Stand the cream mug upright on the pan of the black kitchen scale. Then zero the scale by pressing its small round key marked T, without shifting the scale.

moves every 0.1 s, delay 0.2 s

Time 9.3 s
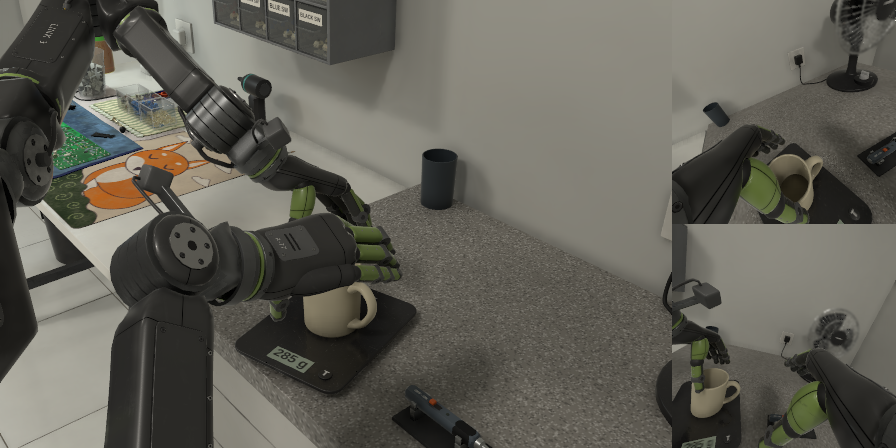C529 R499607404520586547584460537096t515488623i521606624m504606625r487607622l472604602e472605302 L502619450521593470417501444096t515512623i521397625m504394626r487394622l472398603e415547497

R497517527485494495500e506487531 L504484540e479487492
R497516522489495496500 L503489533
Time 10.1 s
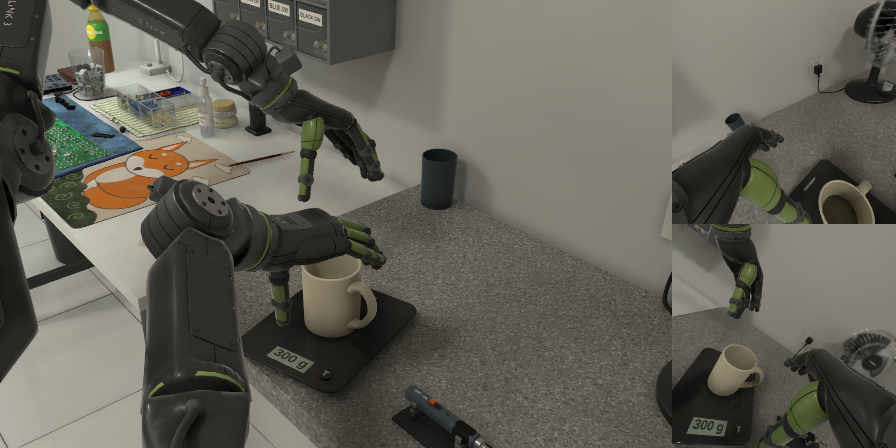C529 R498618419525594525574465557096t515488623i521606624m504606625r487607622l472604602e476596317 L504609471521593469417500444096t515513623i521394624m504393626r487393622l472395602e404539492

hold
hold
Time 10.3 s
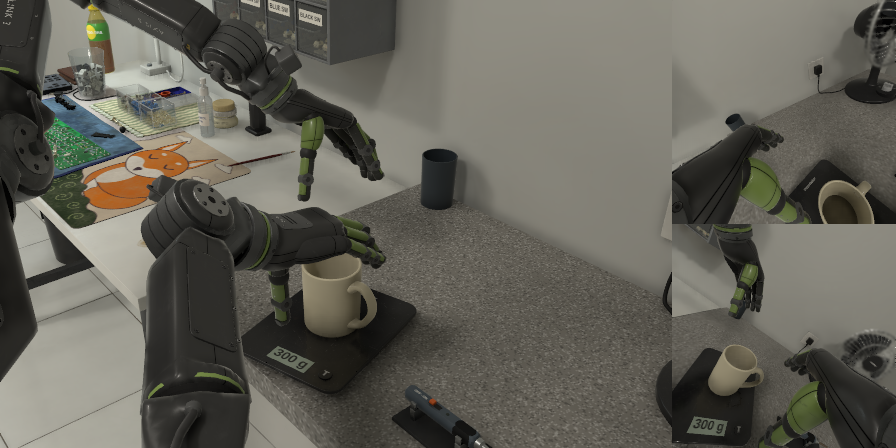C529 R498618419525594525574465558096t515488623i521606624m504606625r487607622l472604602e476596317 L504609471521593469417500444096t515513623i521394624m504393626r487393622l472395602e404539492

hold
R499498498 L500500498
hold
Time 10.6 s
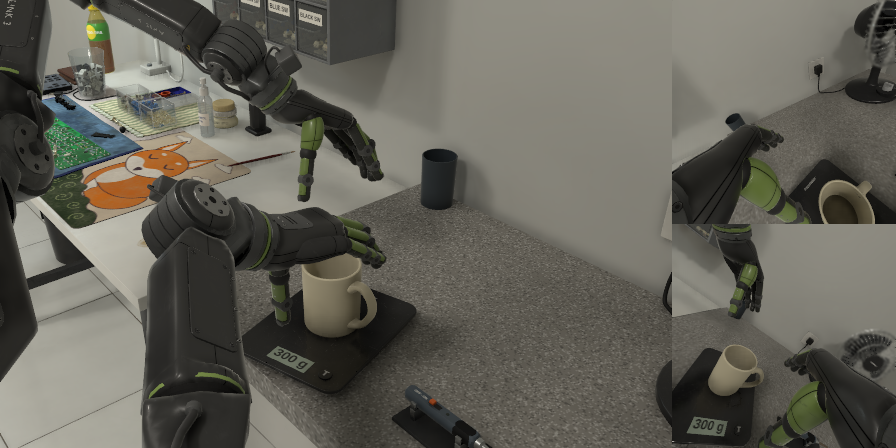C529 R498618419525594525574465558096t515488623i521606624m504606625r487607622l472604602e476596317 L504609471521593469417500444096t515513623i521394624m504393626r487393622l472395602e404539492

hold
hold
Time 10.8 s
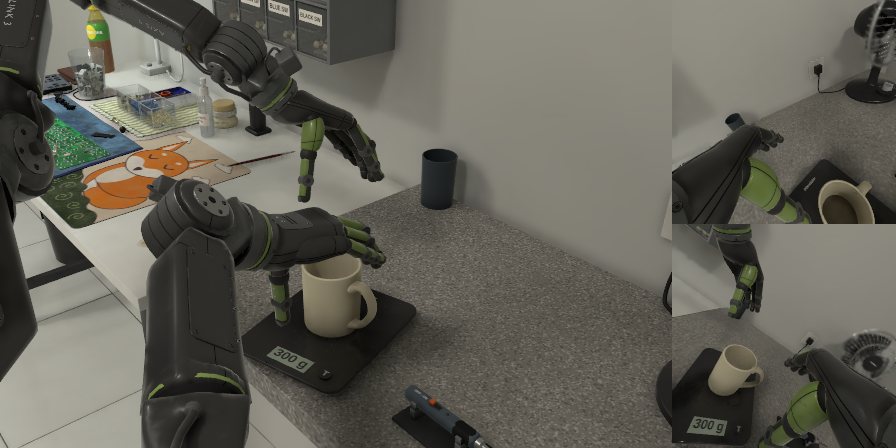C529 R498618419524594525574465558096t515488623i521606624m504606625r487607622l472604602e476596316 L504610471521593469417500444096t515513623i521394624m504393626r487393622l472395602e404540493

Rt504502501i500502499
Rt531521502i501510496m500507499r500502499
Rt555551491i503526485m500518496r499512496l498504498
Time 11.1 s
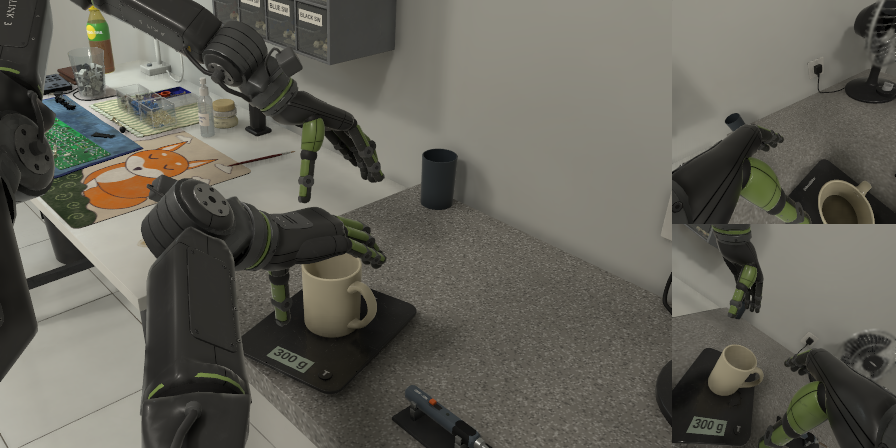C529 R498618419524594525574465558096t516488623i521606624m504606625r487607622l472604602e476596316 L504610471521593469417500444096t515513623i521394624m504393626r487393622l472395602e404540493

Rt553578471i505533477m500531489r497520491l494509493
Rt518587455i505527478m500536480r496532480l490515487
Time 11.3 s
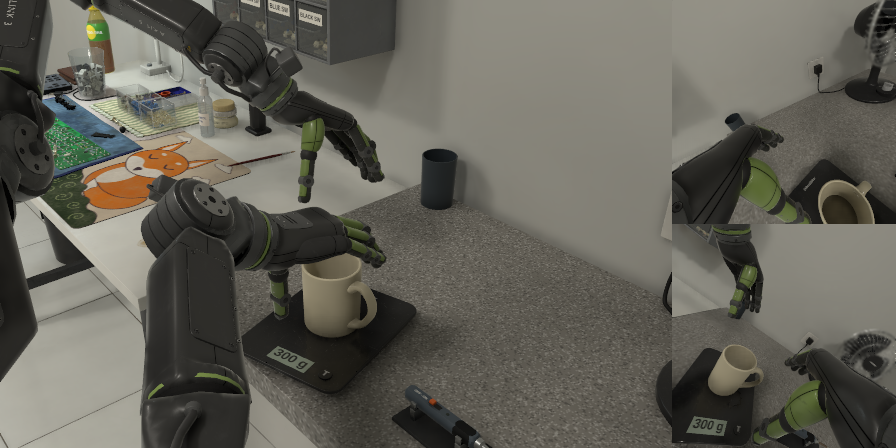C529 R498618419525594525574465558092t548509624i522616620m504615624r487611620l471605602e476596316 L504610471521593469417500444096t515513623i521394624m504393626r487393622l472395602e404540493

Rt488566461i503517483m501523485r496524483l491515485
Ri501507492m501511490r498513488
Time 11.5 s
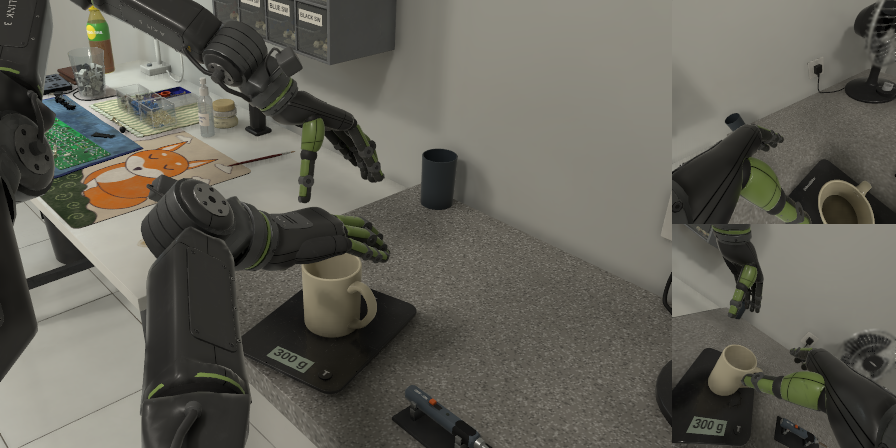C529 R498618419524594525574465558056t580566597i526636606m504639614r485630611l467611597e476596316 L504610471521593469417500444096t515513623i521394624m504393626r487393622l472395602e404540493

Rt489511494i499500500m500505496r499501498l497503496
Rt495497504i494481517m499485512r500494506l498502497
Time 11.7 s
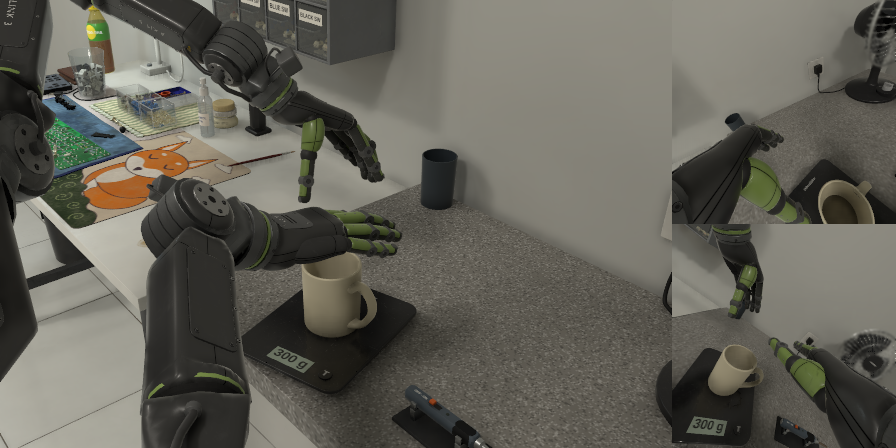C529 R498618419525594525574465558032t564598577i527642599m505649606r483642601l462619590e476596316 L504610471521593469417500444096t515513623i521394624m504393626r487393622l472395602e404540493

Rt493483511i491448527m499435520r502457521l501483511
Rt484469511i492423521m501401491r505414504l509444511
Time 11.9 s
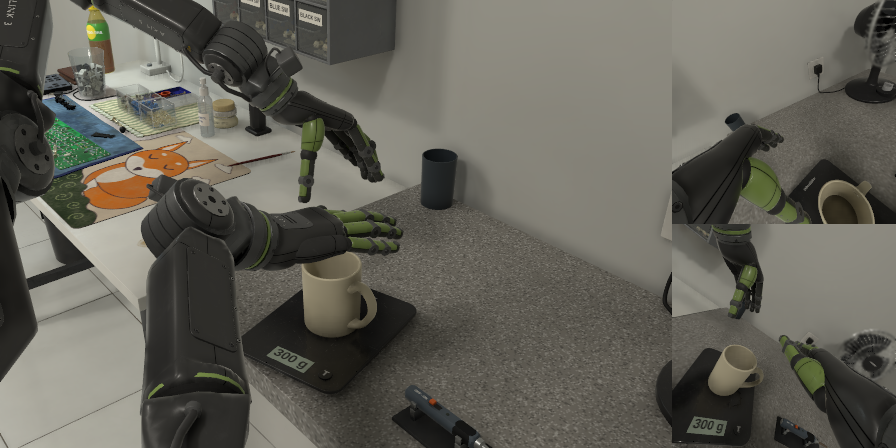C529 R498618419525594525574465558027t560600578i524635606m504648608r483640602l461618591e476596316 L504610471521593469417500444096t515513623i521394624m504393626r487393622l472395602e404540493

Rt473459502i497433507m503418455r507412465l515424484
Rt471462494i500465497m503461452r505448448l513444460
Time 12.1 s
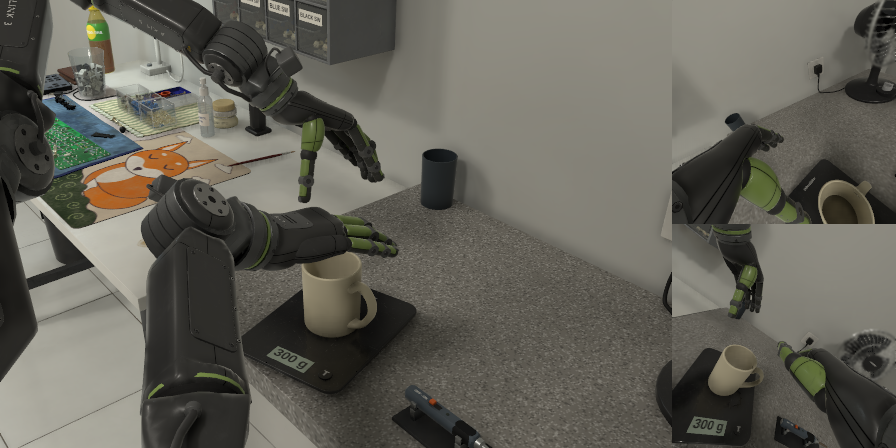C529 R498618419524594525574465558000t552584588i517587628m503582623r485593621l464595604e476596316 L504610471521593469417500444096t515513623i521394624m504393626r487393622l472395602e404540493

Rt480476493i500490498r502485464l510479461
Rt489487496i500497499m500499493r500498488l503497481
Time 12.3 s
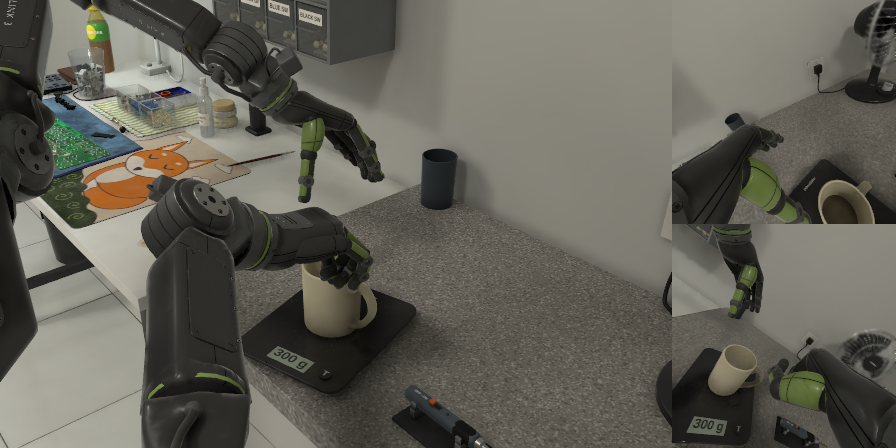C529 R498618419525594525574465558000t533558585i517553626m506544581r490542581l475541580e476596316 L504610471521593469417500444096t515513623i521394624m504393626r487393622l472395602e404540493

Rt495497498r500500494l501500494
R499503500t497497499l500500498
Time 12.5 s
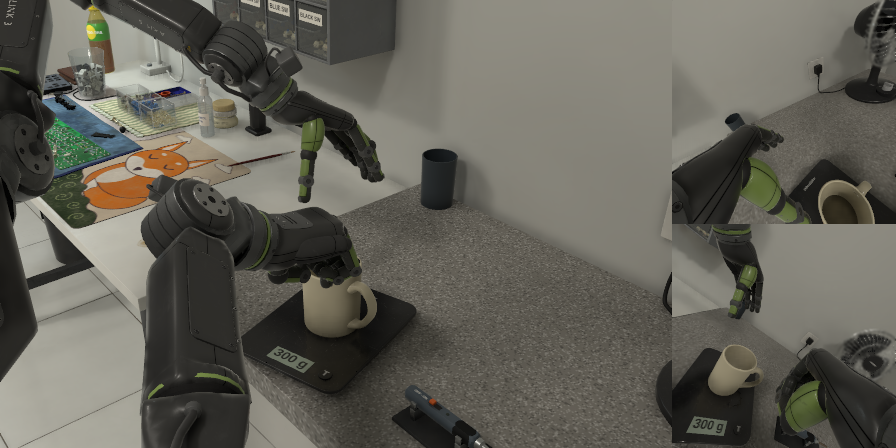C529 R498618419525594525574465558000t524547582i516552626m506543575r490540570l478539562e476596316 L504610471521593469417500444096t515513623i521394624m504393626r487393622l472395602e404540493

R499512501i500497499e501496499
R500523501l500500499e501494499
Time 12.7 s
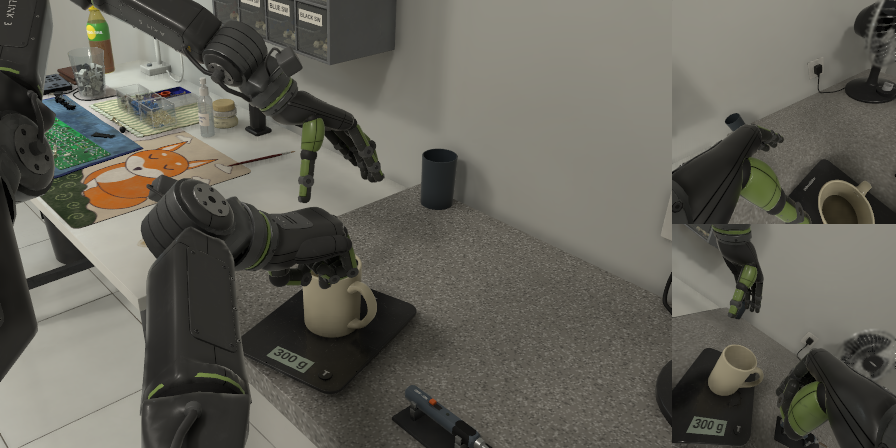C529 R498618419525594525574465558000t522546581i517550625m506543574r490540566l478539560e476597316 L504610471521593469417500444096t515513623i521394624m504393626r487393622l472395602e404540493

R501533501e499504500
R501540502i500499500
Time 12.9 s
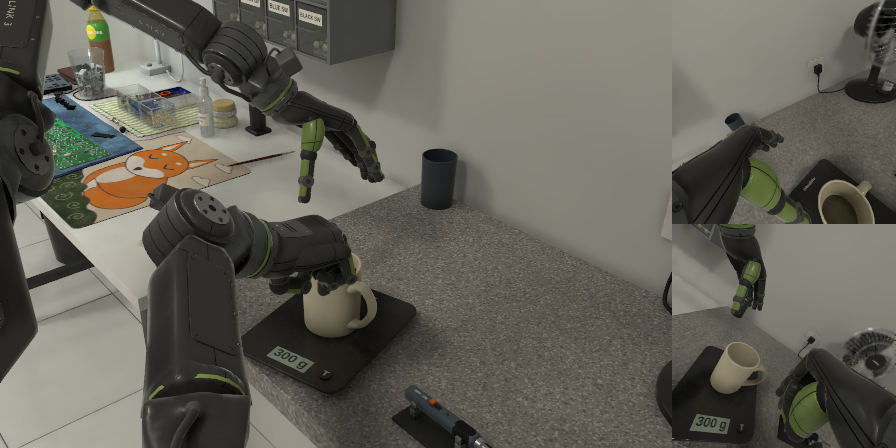C529 R498624419525594525574465558000t521545581i517549625m506543574r490541566l478539560e476595316 L504610471521593469417500444096t515513623i521394624m504393626r487393622l472395602e404540493

R501544502
R500541501
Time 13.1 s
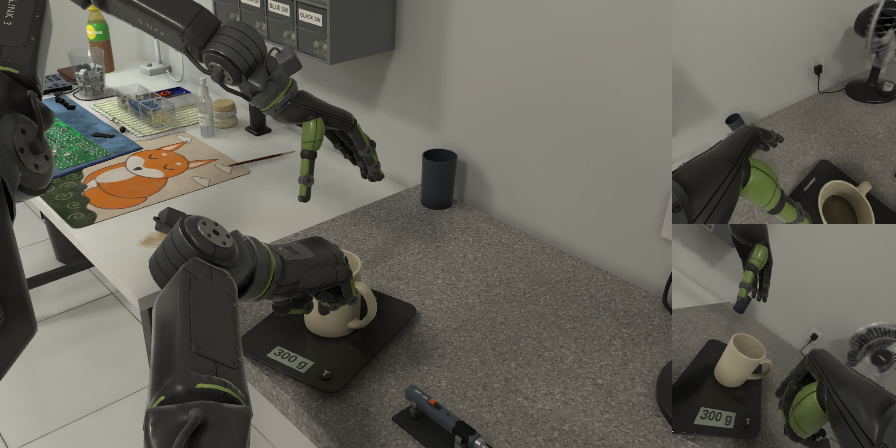C529 R498632420525594525574465558000t521544581i517548625m506543574r490541566l478539560e475599316 L504610471521593469417500444096t515513623i521394624m504393626r487393622l472395602e404539493

R499534499
R499525499
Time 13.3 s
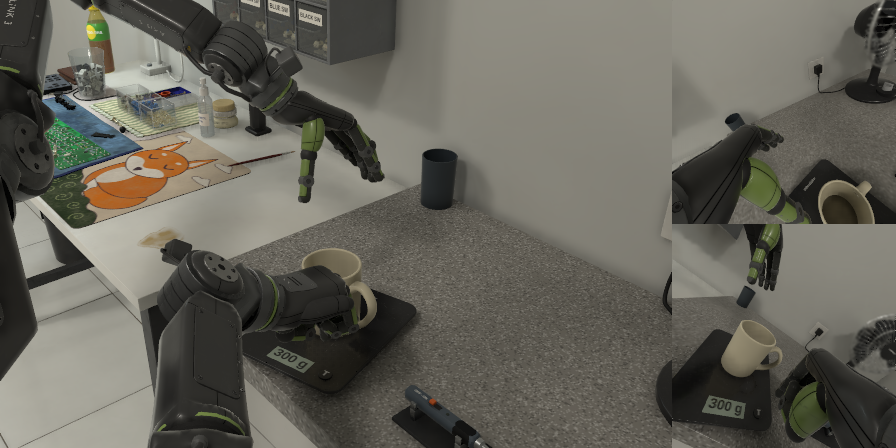C529 R498642420525594525574465558000t521544581i517548625m506543574r490541566l478539560e474604316 L504610471521593469417500444096t515513623i521394624m504393626r487393622l472395602e404539493

R499517499
R499511499
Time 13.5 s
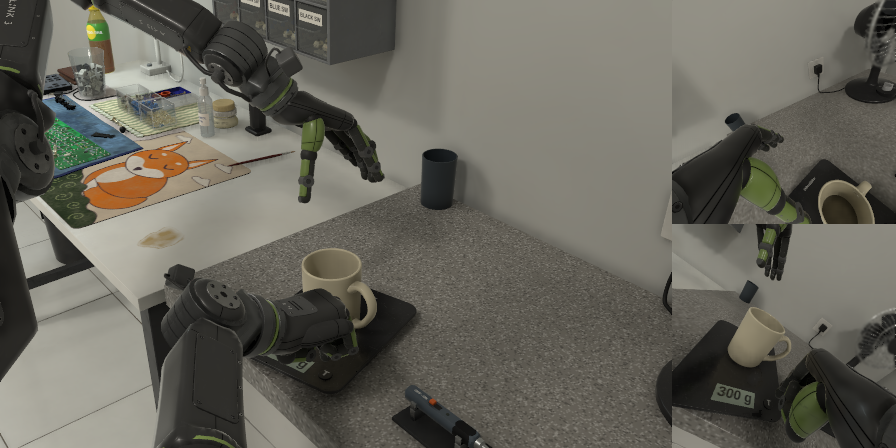C529 R498648420525594525574465558000t521544581i517548625m506543574r490541566l478539560e473607316 L504610471521593469417500444096t515513623i521394624m504393626r487393622l472395602e404539493

R500509499e501498503
R500507499e503492503
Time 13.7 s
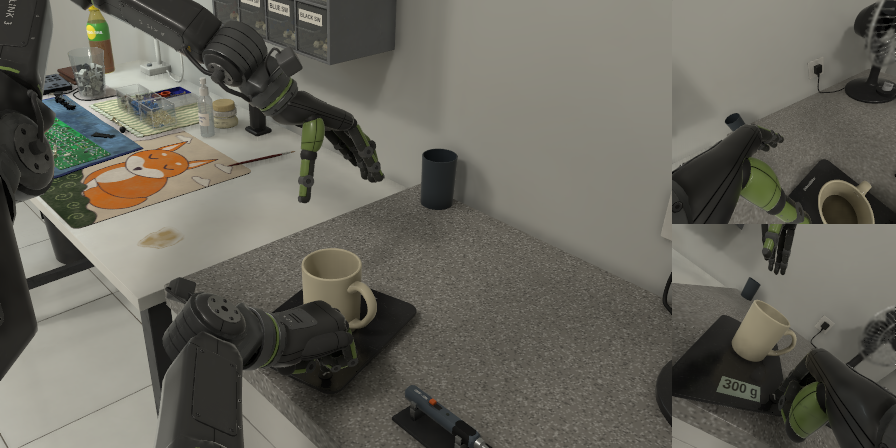C529 R498651420525594525574465558000t521544581i517548625m506543574r490541566l478539560e472609316 L504610471521593469417500444096t515513623i521394624m504393626r487393622l472395602e404539493

hold
R499498499i500501500
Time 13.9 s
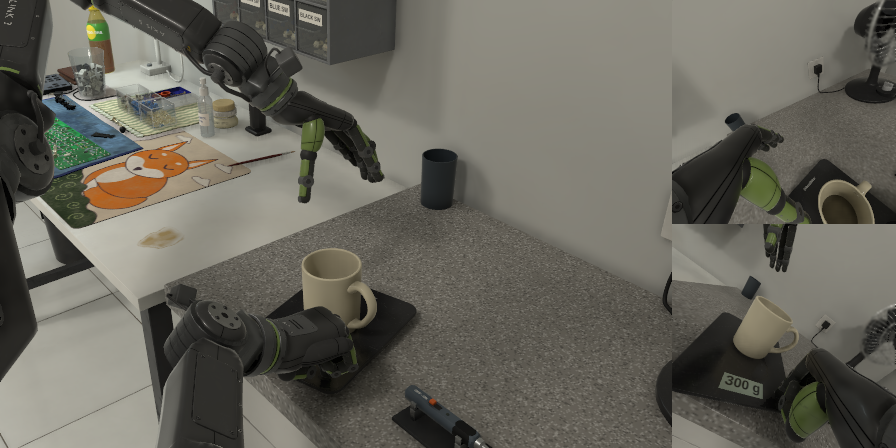C529 R498652420525593525574465558000t521544581i517547624m506543574r490541566l478539560e473607316 L504610471521593469417500444096t515513623i521394624m504393626r487393622l472395602e404540493

R499488499
R499473499
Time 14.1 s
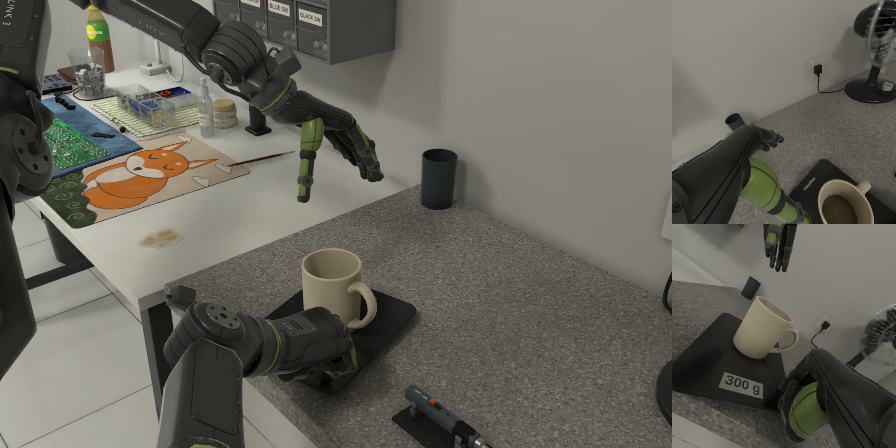C529 R498651420525594525574465558000t521544581i517548624m506543574r490541566l478539560e473606316 L504610471521593469417500444096t515513623i521394624m504393626r487393622l472395602e404540493

R497458497
R492453492i500502501
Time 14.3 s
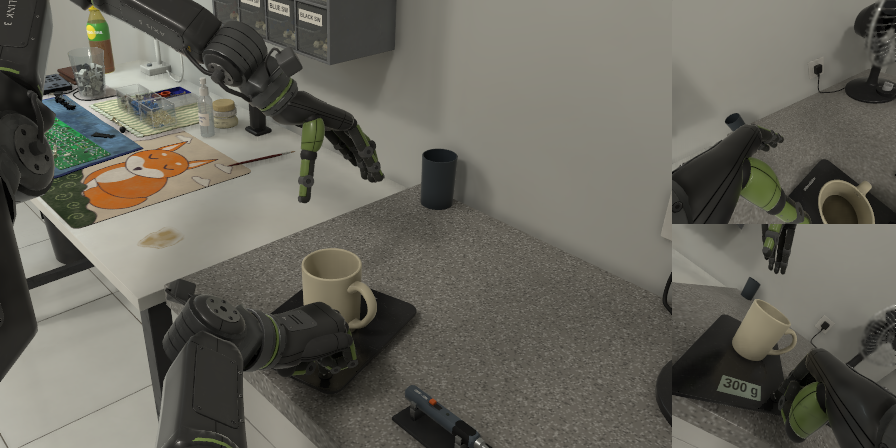C529 R498646420525594525574465558000t521544581i518546624m506543574r490541566l478539560e474603316 L504610471521593469417500444096t515513623i521394624m504393626r487393622l472395602e404540493

R485454485
R479460478
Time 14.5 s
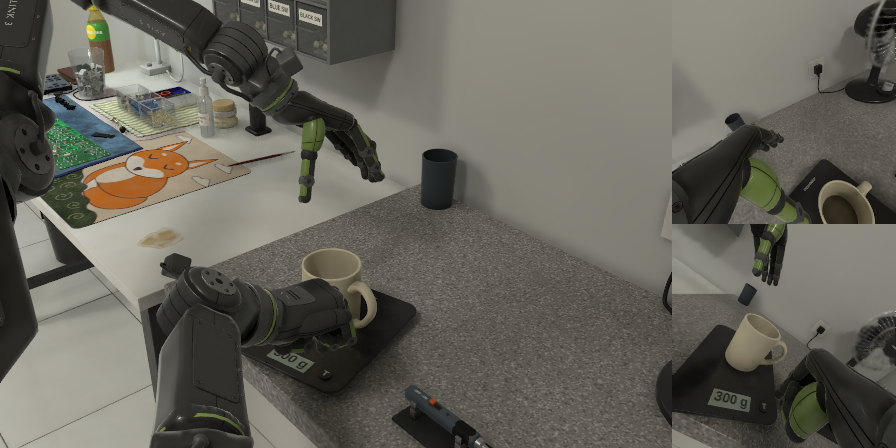C529 R497636419525594525574465558000t521544581i518546624m506543574r490541566l478539560e476597315 L504610471521593469417500444096t515513623i521394624m504393626r487393622l472395602e404540493

R475466474
R476474475
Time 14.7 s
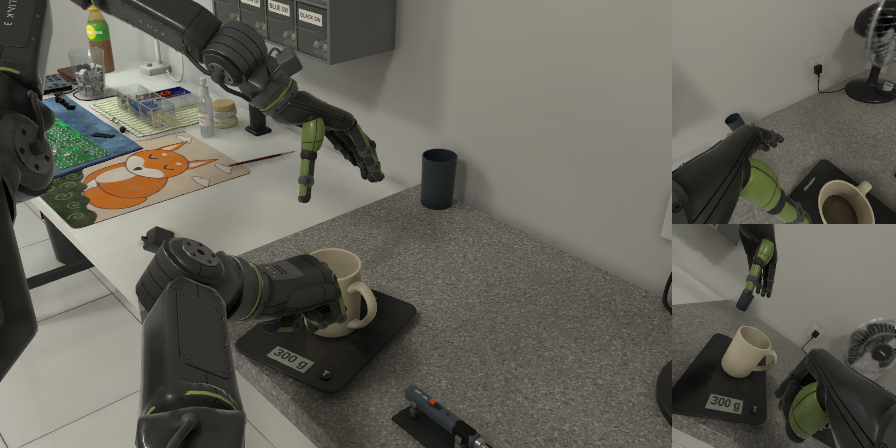C529 R493627414525594525574465558000t521544581i518548625m506543574r490541566l478539560e476592311 L504610471521593469417500444096t515513623i521394624m504393626r487393622l472395602e404540493

R481482480
R488488487
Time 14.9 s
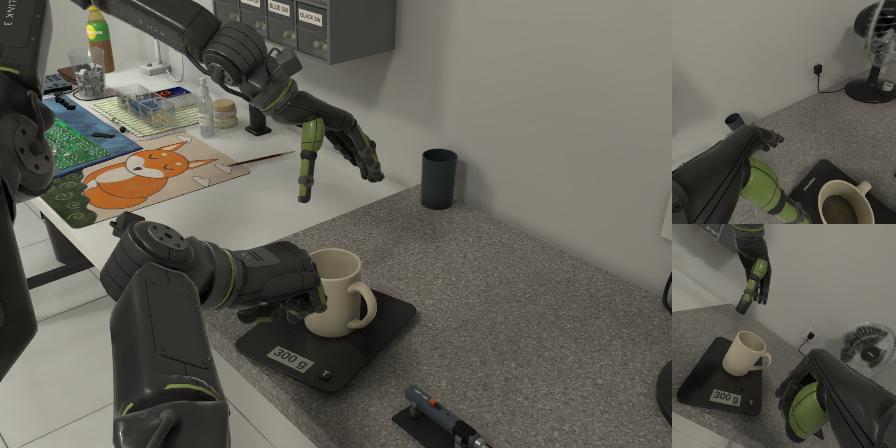C529 R487622409525593525574465558000t521544581i518548625m506543574r490541566l478539560e476588307 L504610471521593469417500444096t515513623i521394624m504393626r487393622l472395602e404540493

hold
R498498498
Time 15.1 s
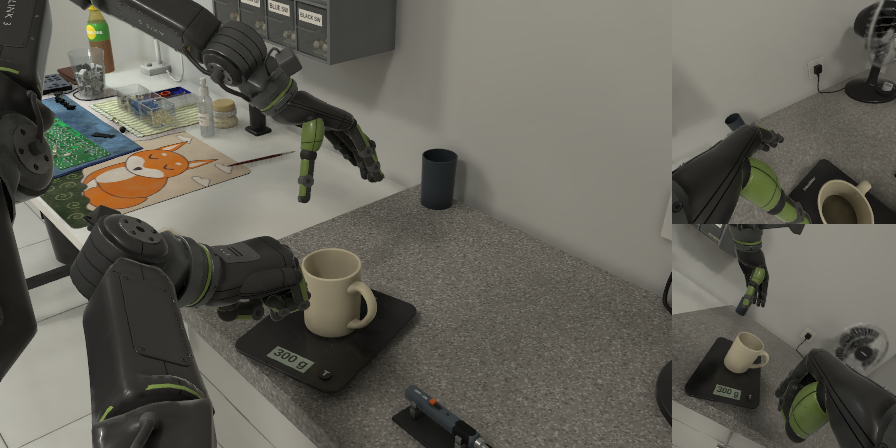C529 R484619406525594525574465557000t521544581i518548625m506543574r490541566l478539560e476586305 L504610471521593469417500444096t515513623i521394624m504393626r487393622l472395602e404540493

hold
hold
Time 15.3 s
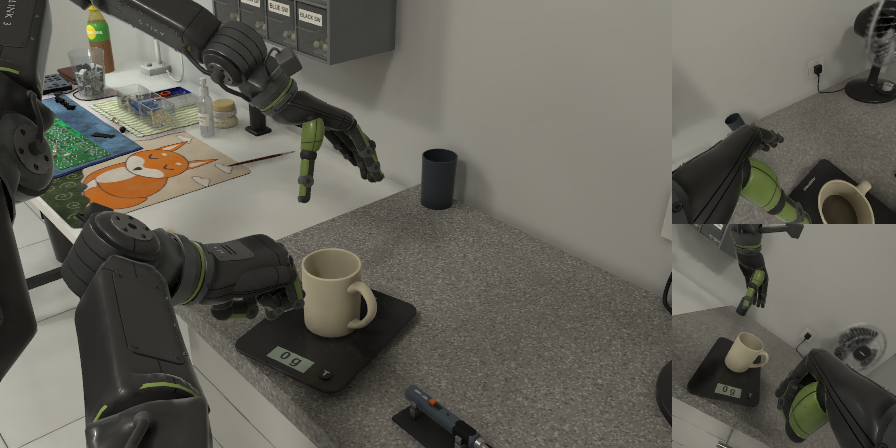C529 R484619406525594525574465558000t521544581i518548625m506543574r490541566l478539560e476586305 L504610471521593469417500444096t515513623i521394624m504393626r487393622l472395602e404540493

hold
hold
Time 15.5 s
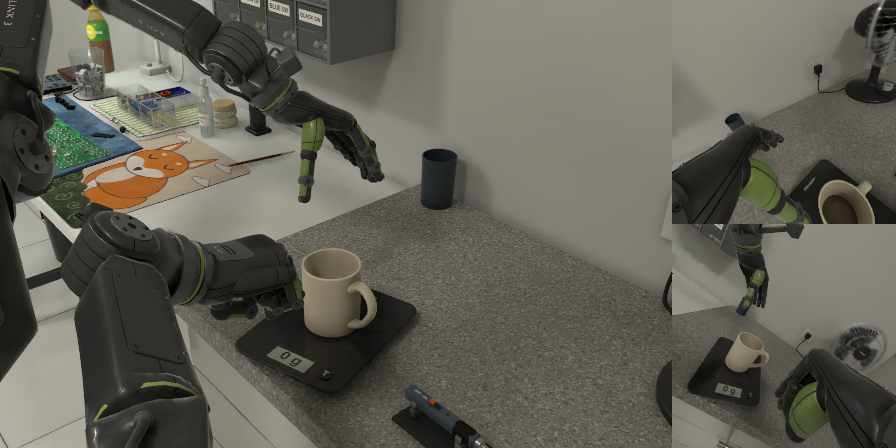C529 R484619406525594525574465558000t521544581i518548625m506543574r490541566l478539560e476586305 L504610471521593469417500444096t515513623i521394624m504393626r487393622l472395602e404540493

hold
hold
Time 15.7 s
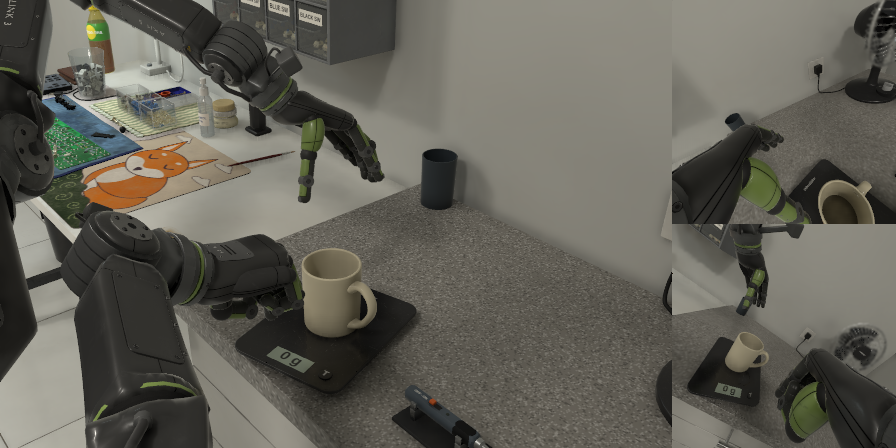C529 R484619406525594525574465558000t521544581i518548625m506543574r490541566l478539560e476586305 L504610471521593469417500444096t515513623i521394624m504393626r487393622l472395602e404540493

hold
hold
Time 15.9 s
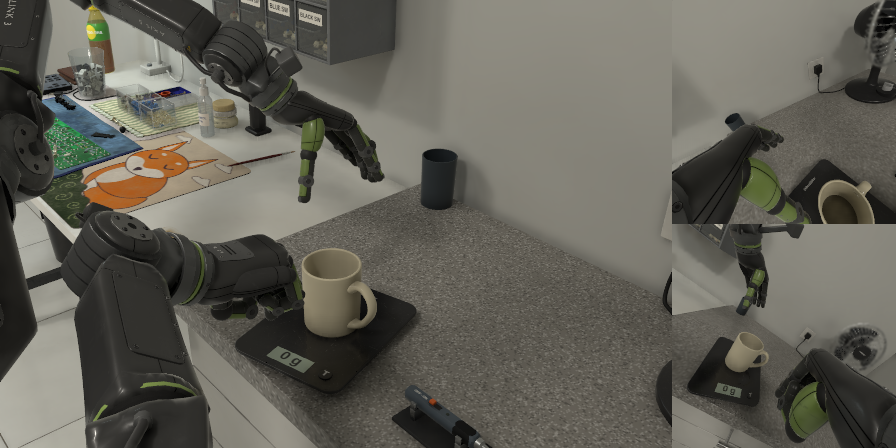C529 R484619406525594525574465558000t521544581i518548625m506543574r490541566l478539560e476586305 L504610471521593469417500444096t515513623i521394624m504393626r487393622l472395602e404540493

done
